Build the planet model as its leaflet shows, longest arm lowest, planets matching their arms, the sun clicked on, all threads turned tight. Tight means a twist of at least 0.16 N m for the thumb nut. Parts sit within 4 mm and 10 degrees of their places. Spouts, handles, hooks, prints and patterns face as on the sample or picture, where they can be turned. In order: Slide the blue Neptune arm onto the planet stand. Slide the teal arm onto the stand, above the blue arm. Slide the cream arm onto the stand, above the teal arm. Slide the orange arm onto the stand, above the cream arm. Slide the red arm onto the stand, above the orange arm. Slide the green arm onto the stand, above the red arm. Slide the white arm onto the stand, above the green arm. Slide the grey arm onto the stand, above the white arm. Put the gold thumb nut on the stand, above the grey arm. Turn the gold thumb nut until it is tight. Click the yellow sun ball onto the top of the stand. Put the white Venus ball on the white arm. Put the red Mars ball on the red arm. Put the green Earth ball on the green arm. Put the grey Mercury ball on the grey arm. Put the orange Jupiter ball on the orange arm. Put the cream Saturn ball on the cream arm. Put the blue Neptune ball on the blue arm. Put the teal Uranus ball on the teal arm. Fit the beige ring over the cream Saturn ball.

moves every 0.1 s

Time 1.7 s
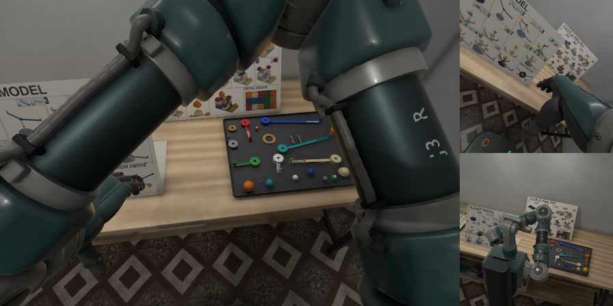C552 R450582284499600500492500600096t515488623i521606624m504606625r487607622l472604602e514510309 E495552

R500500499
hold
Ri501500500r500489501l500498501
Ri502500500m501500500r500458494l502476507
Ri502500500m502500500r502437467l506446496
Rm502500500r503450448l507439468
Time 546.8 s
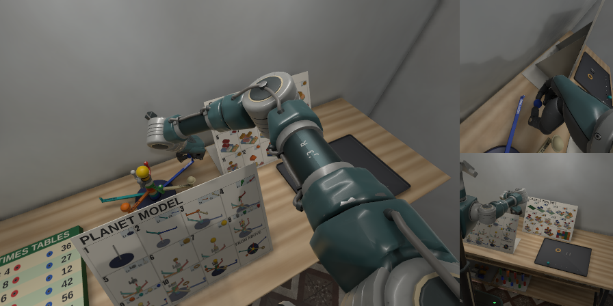C550 R460653379484599504576510564007t517530606i518560608m506543568r490541561l479540555e518564335 E476550

R500503504
hold
hold
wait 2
R499502502502500498500
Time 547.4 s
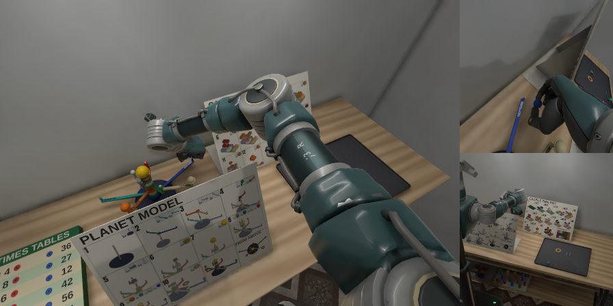C550 R460654379485599504576508564007t517530606i518560608m506543568r490541561l479540555e517565334 E476550

R499505506505499497500
R498508510507497495500
R497509512507497494500e487518493
R497508511506497495500e488520494
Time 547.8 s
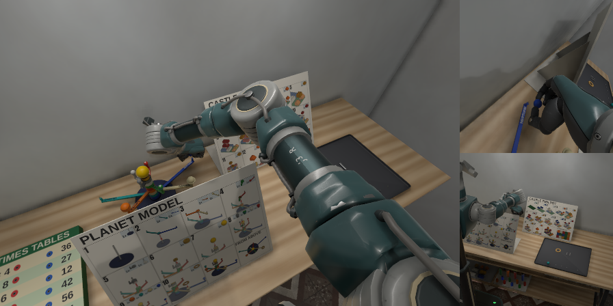C550 R460657384491599512574499567007t517530606i518560608m506543568r490541561l479540555e512568333 E476550

R499507508505498496500e493518494
R500503505
R500501500502500499500
hold
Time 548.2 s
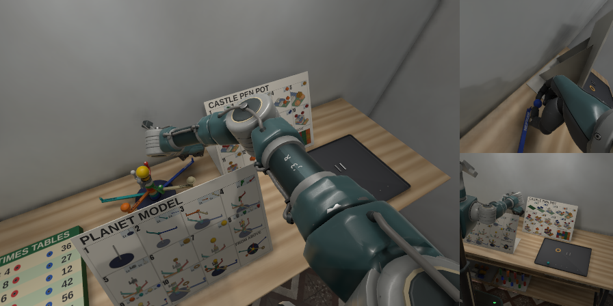C550 R460659387494599516573493568007t517530606i518560608m506543568r490541561l479540555e511573331 E476550

hold
hold
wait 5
R500503498499500501500
R500506498498500502500
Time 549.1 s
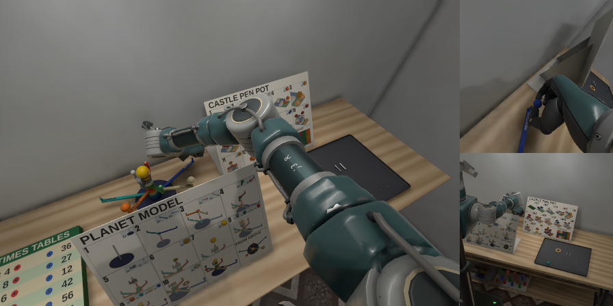C550 R460660386494599515573494568007t517530606i518560608m506543568r490541561l479540555e511573331 E476550

R500507498
R500505499
R499503499
hold
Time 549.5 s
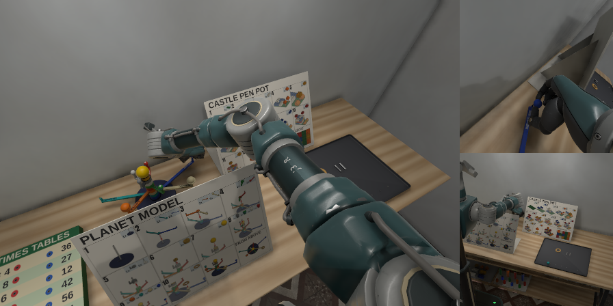C550 R460662386493599514573496568007t517530606i518560608m506543568r490541561l479540555e511575331 E476550

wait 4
R500500499
R500501499
hold
R499501499
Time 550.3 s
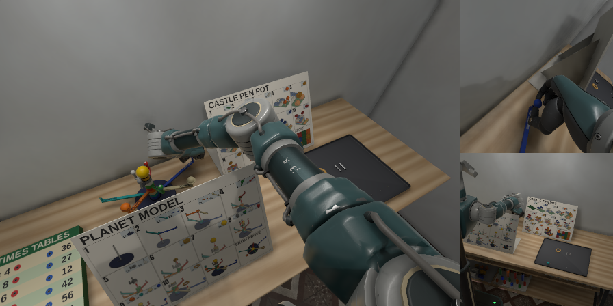C550 R460662386493599514573496568007t517530606i518560608m506543568r490541561l479540555e511575331 E476550

R499501499
R500501499
hold
hold
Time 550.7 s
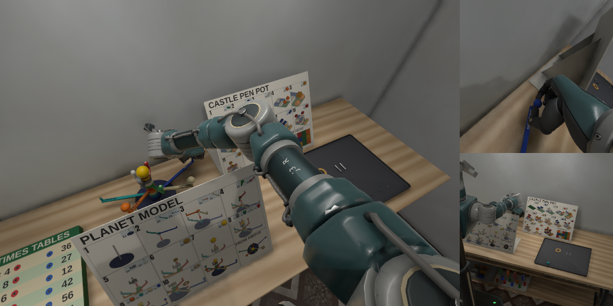C550 R460663387493599514573495568007t517530606i518560608m506543568r490541561l479540555e510575330 E476550

hold
R500500498i501496498
R500501498t500503499i501494497m500501499r500501498l500500499
R500502498t500505498i501492496m500500497r500501497l500500498
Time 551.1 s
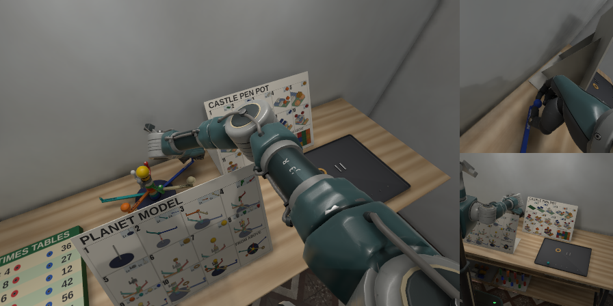C550 R460663386493599514573496568006t517530606i518560607m506544568r490541561l479540555e510576330 E476550

R500502499m500500497
Rt500505498i501492497m500500497r500501497l500501498
Rm500501498l500501498
Rm500501498
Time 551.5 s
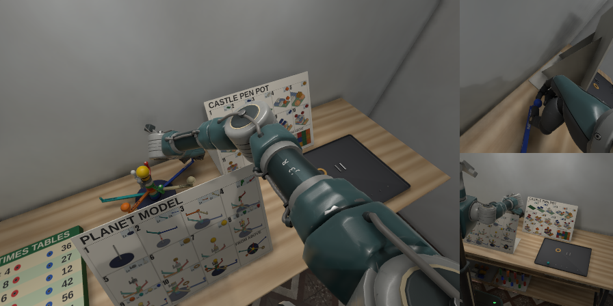C550 R460663387493599515573495568005t517532606i518560608m506544564r490542557l478541552e510576330 E476550

hold
hold
R500501499
R499502499
hold
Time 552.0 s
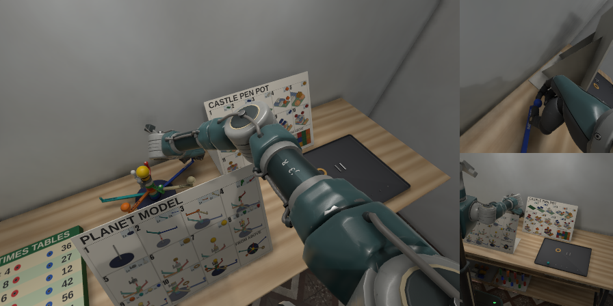C550 R460664387493599514573495568006t517532606i518560608m506545563r490543557l478541551e510576330 E476550

R500502498
R500502498
hold
hold
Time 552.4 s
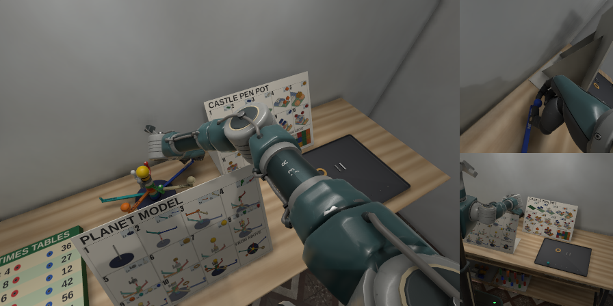C550 R460664387493599514573495568006t517532606i518560608m506545563r490543557l478541551e510577330 E476550

hold
R499501499
R499502499
hold
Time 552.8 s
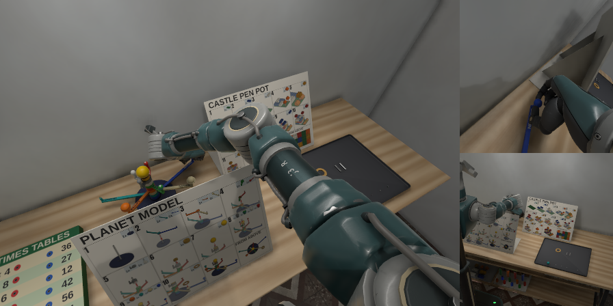C550 R460665387493599515573495568006t517532606i518560608m506545563r490543557l478541551e509577330 E476550

hold
R499500498t500502499i501495498
R499498498t500500501i500499500
Rt500499500i500501500
Rt500498500i500501500
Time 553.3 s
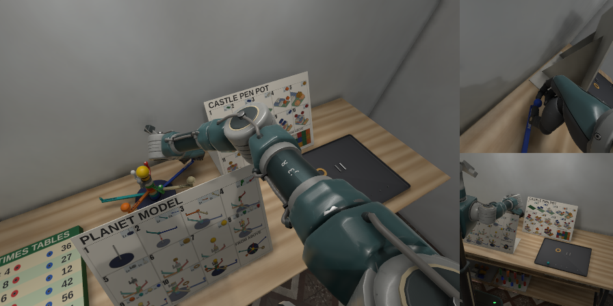C550 R460664386493599514573496568007t517531607i518561608m506545563r490543557l478541551e510577330 E476550

R499499499t500497499i500501499
R500497499t500497500i500502500
R500493499t500493500i499508499m500499504r500499502l500499501
R500490499t500496500i499508499m500500506r500497504l501497503
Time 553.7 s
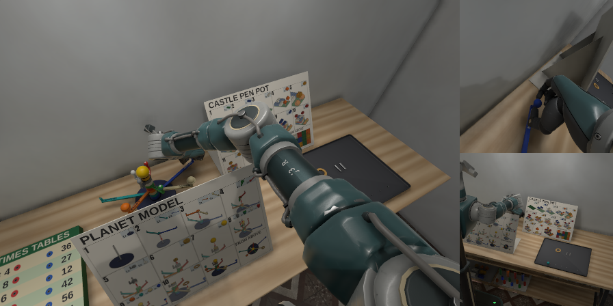C550 R460663386493599514573496568013t517527606i518565608m506544564r490542557l478541552e510576330 E476550

R499487498i499505500m500500506r500498506l501498505
R499486497i500501500m500500506r500500504
R499487497i500499500m500499505r500499503l500500503
R499490497i500499500r500500502
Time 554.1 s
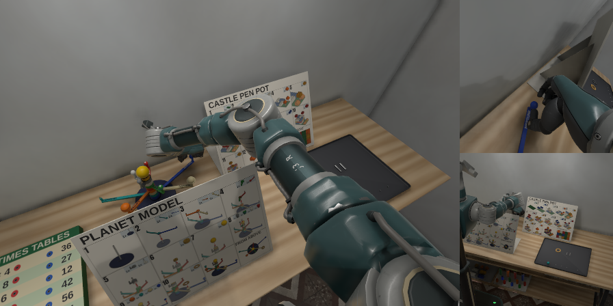C550 R459658386493599515573495568017t517524606i517570607m506544572r490540563l479539557e512573332 E476550

Rr500500502l500500502
Rm500500501r500500502
Rr500500502l500500502
hold
hold
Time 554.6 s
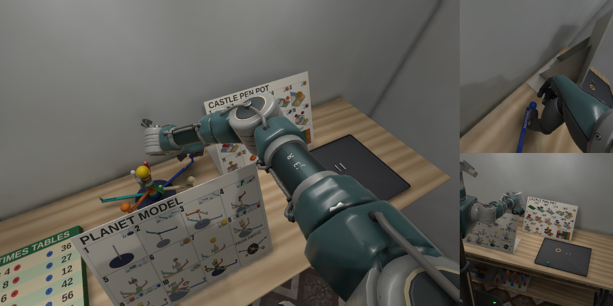C550 R459657386493599514573496568017t517525606i517569608m506543574r490540566l478539559e512572332 E476550

R500492495500499500500e502492502
R501484490e506486505
R502478480499498501500e516481507
R503479469498497502500e521482507
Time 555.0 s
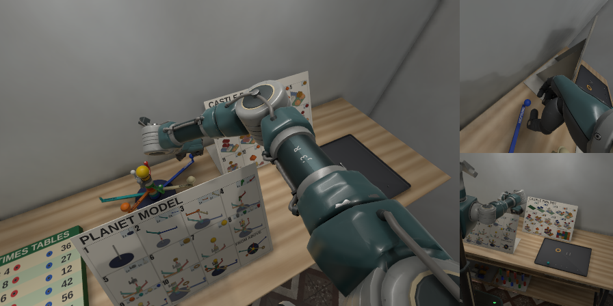C550 R460651381491599514572497569017t517525606i517569608m506543574r490540566l478539560e515567334 E476550

R504477461497496503500e524481507
R505477458497496503500e523482506
R508481463497496502500
R512487472497496502500
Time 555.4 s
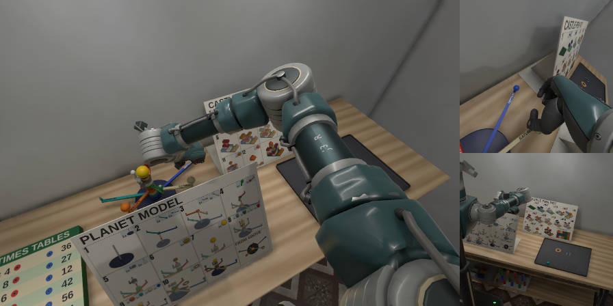C550 R462643366487599510568502573017t517525606i517569608m506543574r490540566l478539560e525560336 E476550

R515492482495499502500
R519495487492502503500
R528499491488504504500
R539501494485504505500e548496498
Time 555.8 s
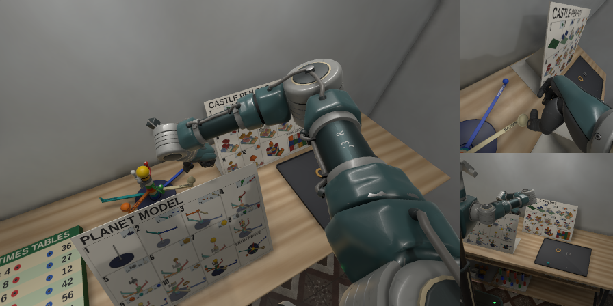C550 R472642361482598498569514571017t517525606i517569608m506543574r490540566l478539560e536559337 E476550

R548504496483505506500e553496495
R550504497483505507500
R550505497483505508500
R549505497484505508500
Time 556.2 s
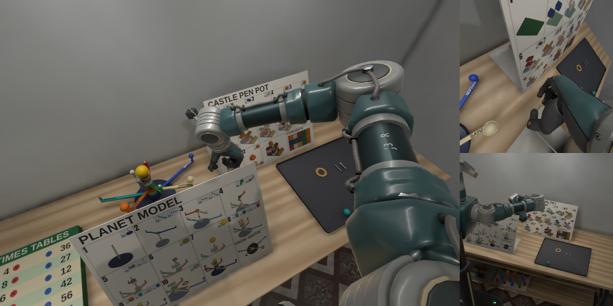C550 R491643360471593477571536560017t517525606i517569608m506543574r490540566l478539560e557557333 E476550

R550505496484505509500
R550505496484505509500
R550505497485506510500e543502477
R550506497485506510500e536502478
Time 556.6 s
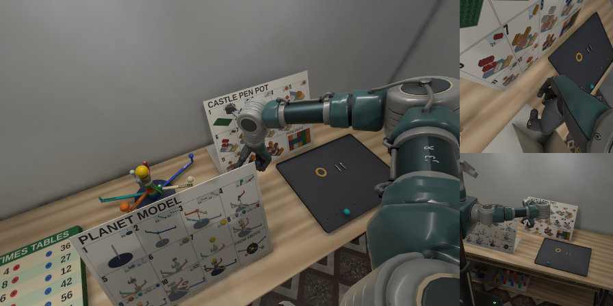C550 R510645358457582461569557545017t517525606i517569608m506543574r490540566l478539560e576559325 E476550

R550506496485505510500e533503477
R549507495486504510500e528503479
R543506494491504507500
R536505494496503503500
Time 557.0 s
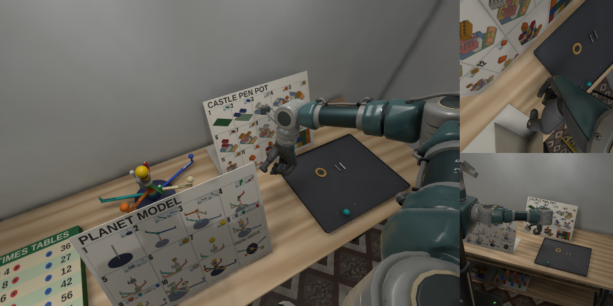C550 R528648356446569452563571531017t517525606i517569608m506543574r490540566l478539560e588560316 E476550

R529504492501502498500
R527505490505501494500
R526506489507501492500
R526506489507501492500
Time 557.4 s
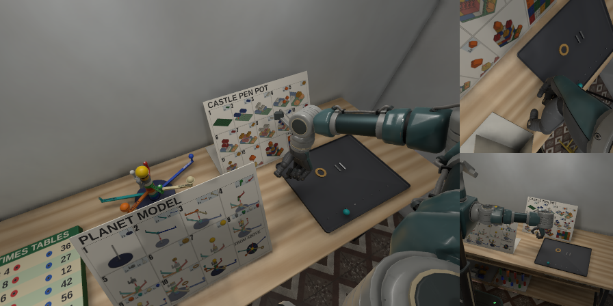C550 R540651354450576457569564534017t517525606i517569608m506543574r490540566l478539560e595559310 E476550

R526506489507501493500
R525506488507501493500
R525506488508501492500
R525506488508501492500
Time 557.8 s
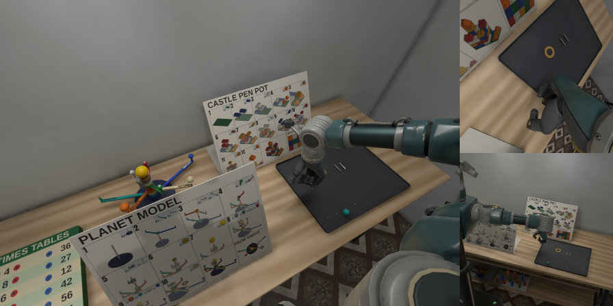C550 R550654350458584466575553539017t517525606i517569608m506543574r490540566l478539560e601558303 E476550

R526506489507501492500
R526506489507501492500
R525506489507501492500
R525506488507501493500
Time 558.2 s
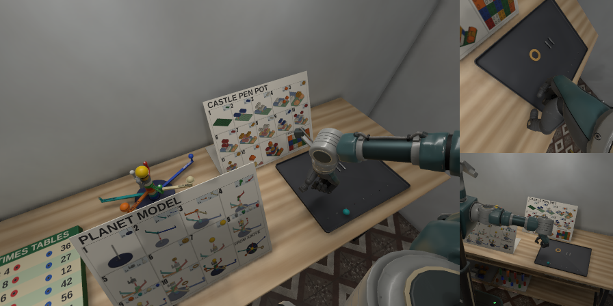C550 R561657346467591475581541542017t517525606i517569608m506543574r490540566l478539560e605557297 E476550

R525506489507501493500
R526507488507501493500
R526507489508501492500
R525507489508501492500
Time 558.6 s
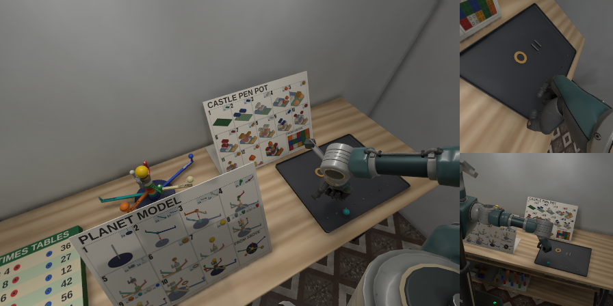C550 R572660343476596485585528544017t517525606i517569608m506543574r490540566l478539560e608556291 E476550

R525506489508502492500
R525506488507501493500
R526507488507501493500
R526507489507501492500
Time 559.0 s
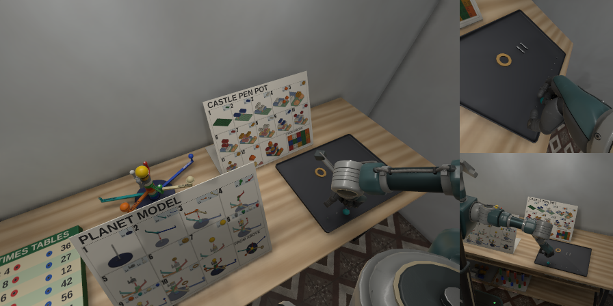C550 R583663339486599495588515545017t517525606i517569608m506543574r490540566l478539560e610555287 E476550

R526507489508502492500
R525506489507501493500
R521506490506501494500
R517504492505501495500
